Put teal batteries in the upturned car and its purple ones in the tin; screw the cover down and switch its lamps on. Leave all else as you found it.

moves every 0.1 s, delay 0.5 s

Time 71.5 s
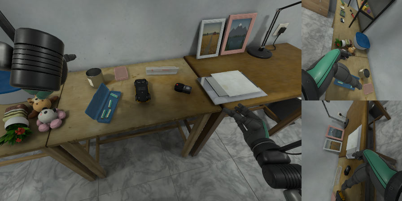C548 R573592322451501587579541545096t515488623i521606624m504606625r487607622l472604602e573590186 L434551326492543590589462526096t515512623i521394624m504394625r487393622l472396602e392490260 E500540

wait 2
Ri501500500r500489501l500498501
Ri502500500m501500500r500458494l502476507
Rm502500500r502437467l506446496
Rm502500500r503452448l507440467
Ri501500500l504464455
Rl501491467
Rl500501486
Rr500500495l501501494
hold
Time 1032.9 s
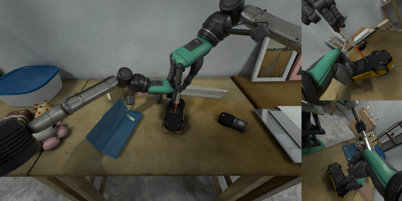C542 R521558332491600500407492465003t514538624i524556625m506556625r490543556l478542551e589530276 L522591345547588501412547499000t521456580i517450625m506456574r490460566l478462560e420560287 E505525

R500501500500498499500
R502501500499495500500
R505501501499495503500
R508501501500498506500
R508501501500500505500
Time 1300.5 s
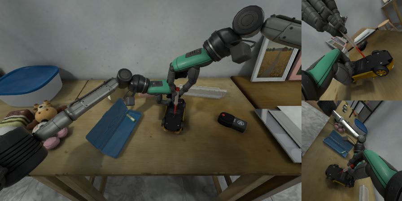C542 R519562331493600502405493531000t514539623i524556625m506551624r490543556l478541551e603527266 L522591345548588501412548499000t521456580i517450625m506457574r490460566l477461560e423566285 E505525

R500501501501500501500t502508497i496488495
Rt502509497
Ri497489496
Rm500501500
hold
Rt502509497i498488495
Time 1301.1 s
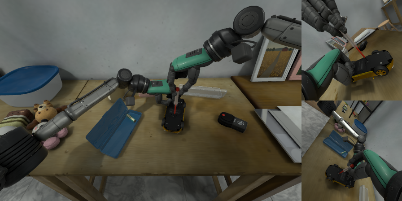C542 R519562331492600502405492531000t514539623i524556625m506551625r490543556l478541551e604527265 L522591345548588501412548499000t521456580i517450625m506457574r490460566l477461560e423566285 E505525

Li500500499
R500501501500500501500
Li500499500
R501501501500500501500
R501501501501500501500
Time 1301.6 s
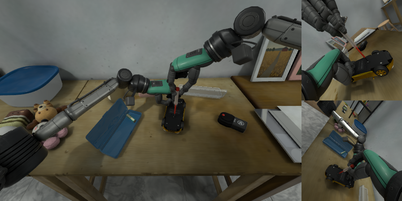C542 R519562331492600503405491530000t514539623i523557626m506551624r490543556l478541551e604527265 L522591345548588501412548499000t521456580i517450625m506457574r490460566l477461560e423566285 E505525

hold
hold
R500501501500500501500
hold
R500501501500500501500
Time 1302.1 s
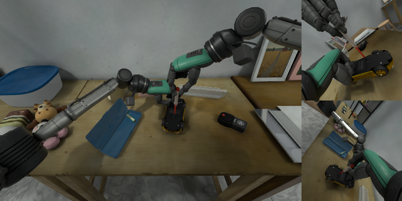C542 R519562331491600503405490530000t513539623i525556625m506551624r490543556l478541551e604527265 L522591345548588501412548499000t521456580i517449625m506457574r490460566l477461560e423566285 E505525

R500501501500500501500
hold
hold
hold
hold
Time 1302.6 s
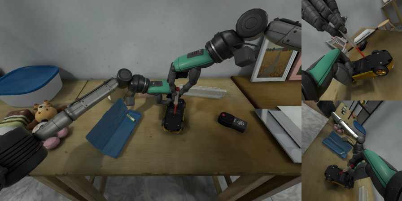C542 R519562331489599504405489530000t513539623i525556625m506551624r490543556l478541551e605528264 L522591345548588501412548499000t521456580i517449625m506457574r490460566l477461560e423566285 E505525

R500501501501500501500
Li499499500
R501501501
hold
hold
hold
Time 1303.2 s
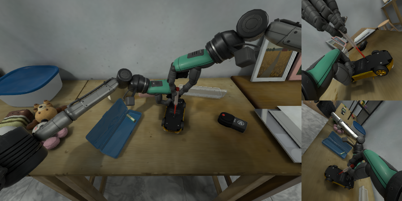C542 R519562331489599504405488530000t513539623i525556625m506551625r490543556l478541551e605528264 L522591345548588501412548499000t521456580i517449625m506457574r490460566l477461560e423566285 E505525

R500501501500500501500
hold
hold
R500501501500500501500
Rt504509498m500499500
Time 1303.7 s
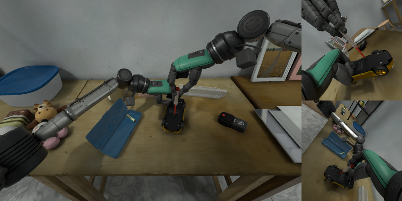C542 R519562331488599505406487530000t513539623i525556625m506551625r490543556l478541551e606528264 L522591345548588501412548499000t521456580i517449625m506457574r490460566l477461560e423566285 E505525

hold
hold
hold
hold
hold
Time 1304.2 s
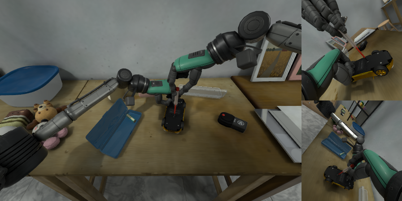C542 R519562331486599505406485530000t513539623i525556625m506551625r490543556l478541551e606529264 L522591345548588501412548499000t521456580i517449625m506457574r490460566l477461560e423566285 E505525

Rt504510496m500498499
Rt504509497
R500501501501500501500
Rm500499499
R501501501t503509497
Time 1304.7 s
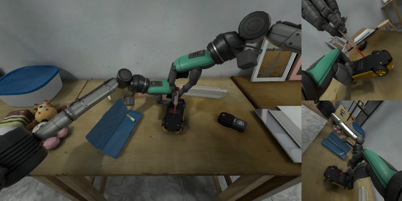C542 R519562331486599505406485530000t514539624i525556625m506551625r490543556l478541551e606529264 L522591345548588501412548499000t521456580i517449625m506457574r490460566l477461560e423566285 E505525

hold
hold
hold
hold
R500500501
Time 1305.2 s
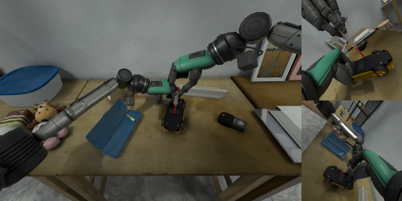C542 R519562331486599506406484530000t514539624i525556625m506551625r490543556l478541551e606529263 L522591345548588501412548499000t521456580i517449625m506457574r490460566l477461560e423566285 E505525

R500499501
R499498501498500498500
R499498501497500495500 Li500500499
R498499502496500493500
R498500502496500493500
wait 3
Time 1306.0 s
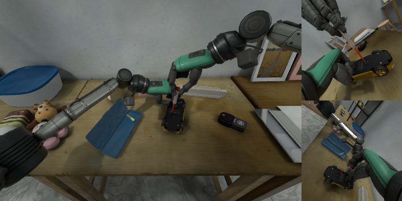C542 R519561331487599505406486530000t514539624i525556625m506551624r490543556l478541551e606529263 L522591345548588501412548499000t521456580i517449625m506457574r490460566l477461560e423566285 E505525

hold
hold
hold
hold
hold
R500501501
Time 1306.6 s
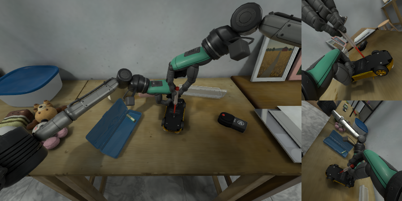C542 R519561331494600501405494531000t514539624i525556625m506551624r490543556l478541551e603526266 L522591345548588501412548499000t521456580i517449625m506457574r490460566l477461560e423566285 E505525

hold
hold
R500501501 Li500499500
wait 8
R500501501
hold
R500502501
hold
hold
hold
R500502501t503510496
Rt503510497
Rt503509497
R500502501499500499500t504512496i496487495m500498500
R497502502498500497500t504514495i496487494m500498499
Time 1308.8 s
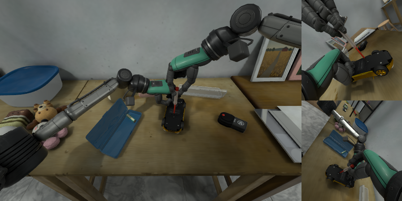C542 R519562332494600501405494531000t514539624i525556625m506551624r490543556l478541551e603526267 L522591345548588501412548499000t521456580i517449625m506457574r490460566l477461560e423566285 E505525

R495503503497501496500t504515495i496486494m500497499
R495503503498506496500i497486494e494491504
R498503503499508497500i498487494
R499503501499503498500t504515494m501498499
R502503500500497501500i496485494
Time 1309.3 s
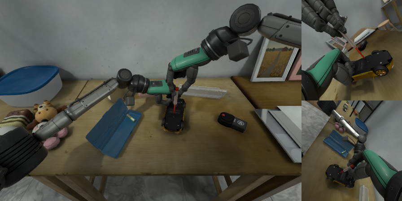C542 R519562332495600500405495531000t514539623i524556625m506551624r490543556l478541551e602526267 L522591345548588501412548499000t521456580i517449625m506457574r490460566l477461560e423567285 E505525

R509503497503497507500
R514503494506499511500i496486494m500499499 Li500500499
R511503495504502508500
R505503498501501503500t502514495m500499500
R500503501500493500500
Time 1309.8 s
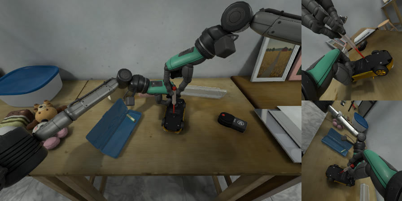C542 R517562332500600498407501536000t514540623i525556625m506551624r490543556l478541551e600523269 L522591345548588501412548499000t521456580i517449625m506457574r490460566l477461560e423567285 E505525

R500503502500488500500
R500503502500492500500
R499503502498499498500
R492502506496502492500
R488502508494501489500
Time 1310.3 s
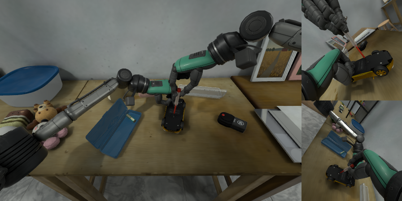C542 R520562330489599504407488534000t515539623i523557625m506550624r490543556l478541551e606527263 L522591345548588501412548499000t521456580i517450625m506457574r490460566l477461560e423567285 E505525

R490503507495499492500
hold
R502503500500502500500e503497497
R504503499501505502500t501514495
R505503498502504504500
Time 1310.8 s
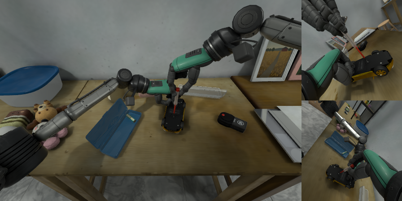C542 R518562331495600500404495527000t514539623i523557625m506550624r490543556l478541551e603527266 L522591345548588501412548499000t521456580i517450625m506457574r490460566l477461560e423567285 E505525

R506503498502502504500
hold
hold
hold
hold
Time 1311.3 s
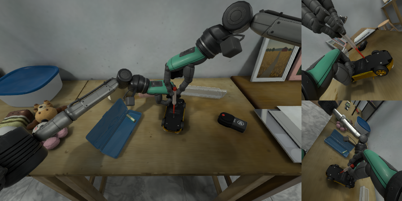C542 R518562332498600498405498530000t514539623i523557625m506550624r490543556l478541551e600525269 L522592345548588501412548499000t521456580i517449625m506457574r490460566l477461560e423567285 E505525

R498503503499497498500
R496503504497495496500
R495503504497500496500
R496503503498506497500
R499503502499504498500
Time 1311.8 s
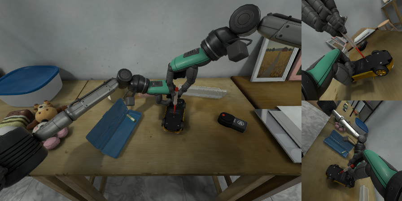C542 R519562331495600500405495531000t514539623i523557625m506550624r490543556l478541551e602526267 L522591345548588501412548499000t521456580i517449625m506457574r490460566l477461560e423567285 E505525

R502503500500497500500
R508503497503496506500
R514503493506498511500
R513503494505502509500
R507503498502503505500
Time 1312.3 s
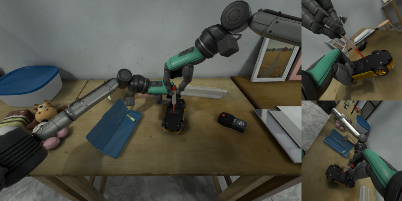C542 R517562332499600497405500532000t514539623i523557625m506550624r490543556l478541551e599525269 L522592345548588501412548499000t521456580i517449625m506457574r490460566l477461560e423567285 E505525

R501503501500495501500t500514495i497485494m501500500
R500503502500488500500e495501505 Li499499500
hold
R499503502499499499500
R493503505496502493500
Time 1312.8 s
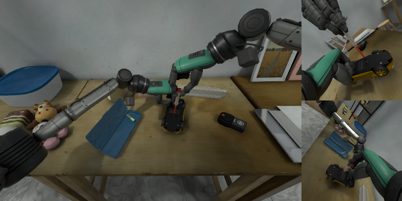C542 R520562330489599504405488530000t514539623i523557625m506550624r490543556l478541551e605528264 L522591345548588501412548499000t521456580i517450625m506457574r490460566l477461560e423567285 E505525

R487503508493501488500
R488503507494499490500
R495503504497498496500
R502503501500501500500
R504503499501505502500
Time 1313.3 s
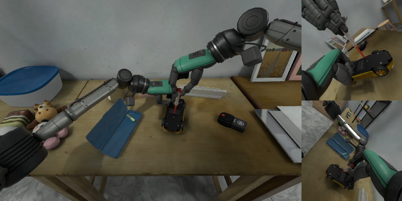C542 R520562331489599503403489522000t514539623i523557626m506550624r490543556l478541551e604528265 L522592345548588501412548499000t521456580i517449625m506457574r490460566l477461560e423567285 E505525

R506503498502505503500
R506503497502502504500
R505503499
R503503500500500502500
R501503501
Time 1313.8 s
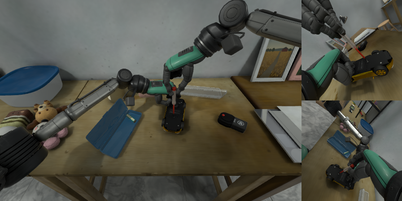C542 R517562332499600497403500523000t514539623i523557626m506550624r490543556l478541551e597525271 L522592345548588501412548499000t521456580i517449625m506457574r490460566l477461560e423567285 E505525

R500503501500500500500
hold
hold
hold
R501501501
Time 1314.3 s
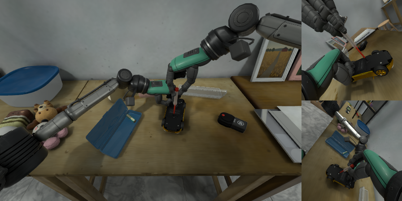C542 R519562331494600500404494526000t514539623i524557626m506550624r490543556l478541551e602526267 L522592345548588501412548499000t521456580i517449625m506457574r490460566l477461560e423567285 E505525

R501500501
hold
R500499501t498508497i498489496m500501501
hold
Ri497487495
hold
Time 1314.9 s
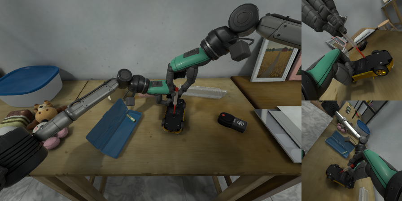C542 R519562331495600500403495526000t514539623i524557626m506550624r490543556l478541551e602527267 L522592345548588501412548499000t521456580i517449625m506457574r490460566l477461560e423567285 E505525

hold
R500500502
R500500504
R501500505
R501501504
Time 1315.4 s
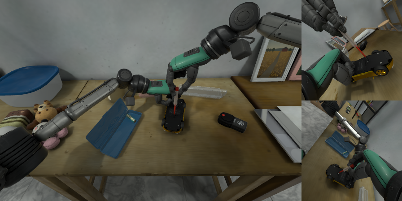C542 R519562331495600500403495526000t513539623i524556625m506551625r490543556l478541551e602526267 L522592345548588501412548499000t521456580i517449625m506457574r490460566l477461560e423567285 E505525

hold
Rt501509497i498488495m500501500
hold
Li500500499
hold
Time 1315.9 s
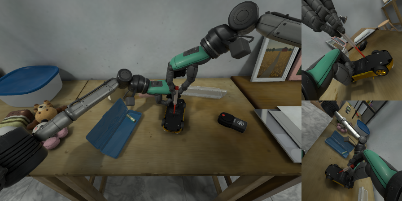C542 R519561332495600500403495526000t513539623i523556625m506551625r490543556l478541551e601526268 L522592345548588501412548499000t521456580i517449625m506457574r490460566l477461560e423567285 E505525

Rm500499499
hold
R500501501
R500502501
hold
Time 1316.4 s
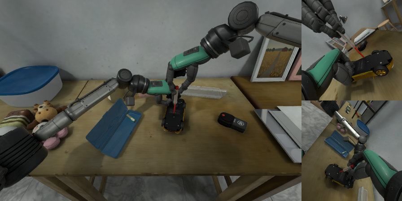C542 R519562333495600500403495526000t512539623i525556625m506552625r490543556l478541551e601526268 L522592345548588501412548499000t521456580i517449625m506457574r490460566l477461560e423567285 E505525

hold
hold
R501500500500503500500
R501500500500505500500t503509497
R501500500500506500500
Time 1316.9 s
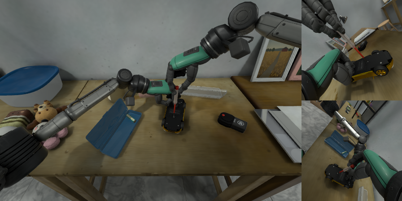C542 R519562333495600500403495526000t512539623i525555625m506552625r490543556l478541551e601527268 L522592345548588501412548499000t521456580i517449625m506457574r490460566l477461560e423567285 E505525

R500500501500504500500
R500500501
R500500501500501500500
hold
hold
hold
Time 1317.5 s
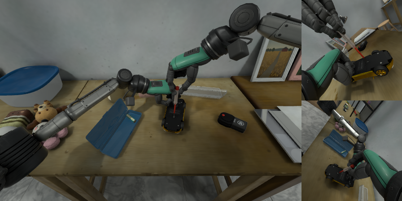C542 R519562332495600501405495531000t513539623i525555625m506552624r490543556l478541551e602526267 L522592345548588501412548499000t521456580i517449625m506457574r490460566l477461560e423567285 E505525

hold
R500500500 Li500499500
hold
R501501500
R501502501
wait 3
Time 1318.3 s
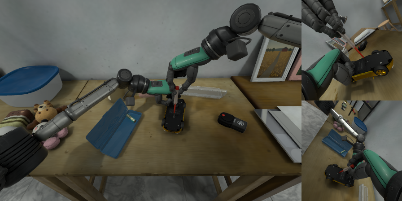C542 R519562332495600501406495533000t513539623i525555625m506552624r490543556l478541551e602526267 L522592345548588501412548499000t521456580i517449625m506457574r490460566l477461560e423567285 E505525

R500500501
R499499501
Rt504509497
R500500501
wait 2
R500501500
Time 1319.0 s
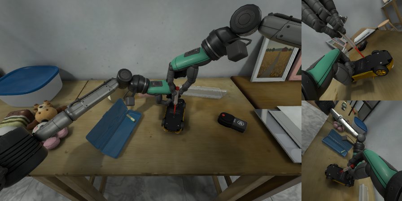C542 R519562332495600501406495533000t513539623i525555625m506551624r490543556l478541551e603526266 L522592345548588501412548499000t521456580i517449625m506457574r490460566l477461560e423567285 E505525

hold
R501501500
R501501501
Li500500499
hold
hold
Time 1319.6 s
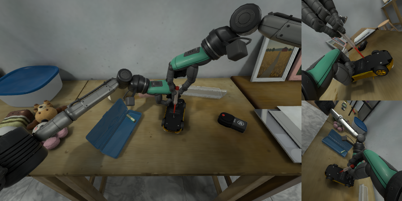C542 R519562332495600501406495533000t513539623i525555625m506551624r490543556l478541551e603526267 L522592345548588501412548499000t521456580i517449625m506457574r490460566l477461560e423567285 E505525

hold
hold
R500501501
hold
R500502501
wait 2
R498502502498500498500t504512496i496488495m500498499
R496502503497501496500t504510497i497489496e492492506
R495502504497504496500t504512496i497488495
R497502503498507497500t504514495i497486494m501498499
Rt504515494m500497499
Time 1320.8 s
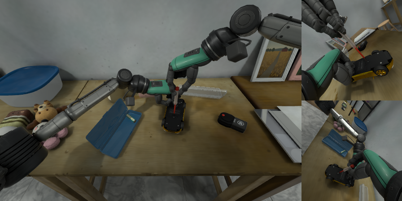C542 R519562332495600501406495533000t513539623i525555625m506551624r490543556l478541551e603526266 L522592345548588501412548499000t521456580i517449625m506457574r490460566l477461560e423567285 E505525

R501502500500500500500
R507502497503498506500i496486494
R513502494506499510500
R512502495505501509500
hold
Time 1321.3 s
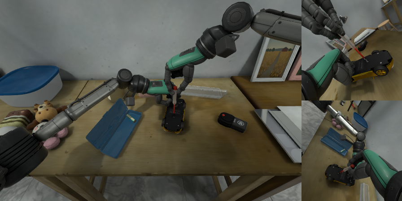C542 R518562333499600497408500539000t514539623i525555625m506551624r490543556l478541551e600523268 L522592345548588501412548499000t521456580i517449625m506457574r490460566l477461560e423567285 E505525

R500502501500494501500
R499501502500488500500
Li500499500
R500502502500498499500
R494501505497501494500t504513495m501498499
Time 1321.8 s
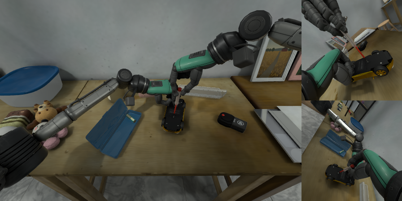C542 R521562331490599504408489538000t513539623i525555625m506551624r490543556l478541551e606527263 L522592345548588501412548499000t521456580i517450625m506457574r490460566l477461560e423567285 E505525

R488501508494501489500t504511496i496488495
R489501507495499491500t504513495i496487494
R495502504t504511496i497489495m500499500
R500501501499502499500t503510497i497490496m500501500e500495499 Li500500499
R502501500500505500500i497489495
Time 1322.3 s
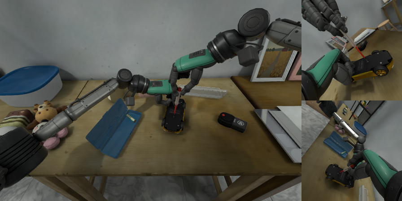C542 R521562331490599503405490529000t513539623i525555625m506551624r490543556l478541551e605528264 L522592345548588501412548499000t521456580i517449625m506457574r490460566l477461560e423567285 E505525

R504501499502504503500t503511496i497487495m500499500
R506501497503502505500t503509497i497488496m500500501
R506501498502501505500t503510497m500499500
Rt503512496i496487495
Rt503514495i497486494m500498499
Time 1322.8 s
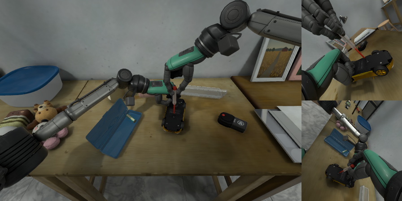C542 R517562333500600497405501530000t514539623i524556625m506551624r490543556l478541551e598525270 L522592345548588501412548499000t521456580i517449625m506457574r490460566l477461560e423567285 E505525

Rt504515494
hold
Rt503509497i496489496m501500500
hold
hold
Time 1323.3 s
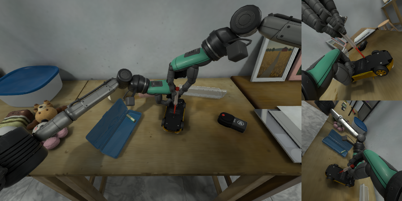C542 R519562332494600500406494533000t514539623i524556626m506551625r490543556l478541551e603525266 L522592345548588501412548499000t521456580i517449625m506457574r490460566l477461560e423567285 E505525

R500502501i497489496
R500503501t503513496i497486494m500499500
R500504501t503515494i497485493m500498499
R500505501t503518493i496484492m500497498
R500506501i496485493
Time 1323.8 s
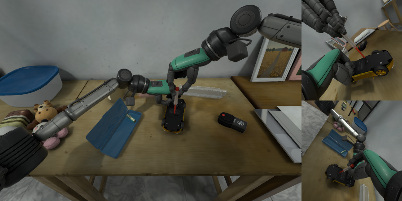C542 R519562332494600500406495533000t514539623i524557626m506551625r490543556l478541551e603526266 L522592345548588501412548499000t521456580i517449625m506457574r490460566l477461560e423567285 E505525

R500506501
R501506501
R501506501
hold
hold
Ri495484493
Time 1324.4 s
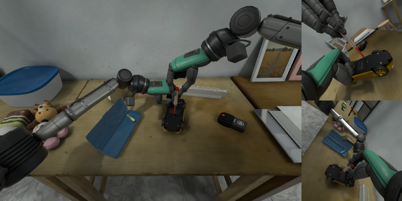C542 R519562332494600501406494533000t514539623i524556625m506551624r490543556l478541551e603526266 L522592345548588501412548499000t521456580i517449625m506457574r490460566l477461560e423567285 E505525

hold
R500506501500502500500
R500506501500504500500
R501506501500507500500
R502506501499509500500
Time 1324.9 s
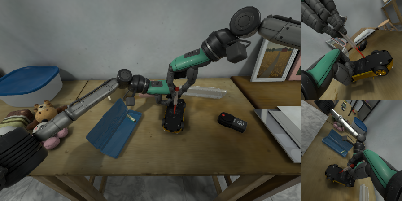C542 R519563332494600501406494533000t514540623i526555625m507551624r490543556l478541551e603526266 L522592345548588501412548499000t521456580i517449625m506457574r490460566l477461560e423567285 E505525

R502506500499510500500
R501507500500510500500t504519492i495491496m499492495
R501507500500508500500
R501506500500506500500
hold
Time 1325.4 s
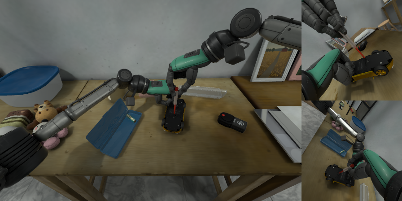C542 R519563332494600502408494538000t514540623i526555625m507551624r490543556l478541551e604526266 L522592345548588501412548499000t521456580i517449625m506457574r490460566l477461560e423567285 E505525

hold
hold
hold
hold
hold
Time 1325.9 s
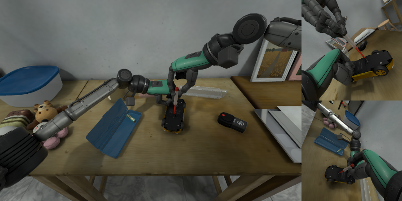C542 R519563332493600503414492551000t514541623i524557625m507551624r490543556l478541551e606524263 L522592345548588501412548499000t521456580i517449625m506457574r490460566l477461560e423567285 E505525

R501507501t503517493i497488496m499492496
hold
R501507501499502499500
R501507501499503500500
R501507501499504500500
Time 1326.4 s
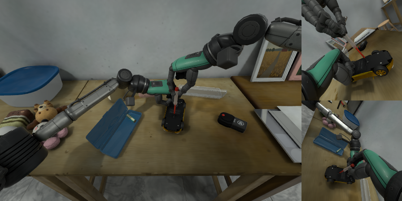C542 R519563332493600503415492551000t514541623i524557625m507551624r490543556l478541551e606524263 L522592345548588501412548499000t521456580i517449625m506457574r490460566l477461560e423567285 E505525

R502507501499505500500 Li500500499
R502507501499506500500e502495497
R502507501499506500500
R501507501499505500500
R501507501499504500500
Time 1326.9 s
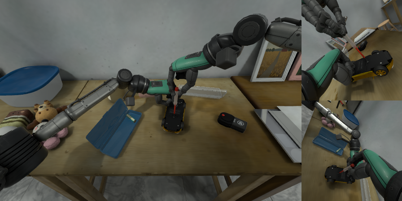C542 R519563332493600504416492553000t514541623i525557626m507551624r490543556l478541551e606524263 L522592345548588501412548499000t521456580i517449625m506457574r490460566l477461560e423567285 E505525

hold
hold
hold
hold
R501508501
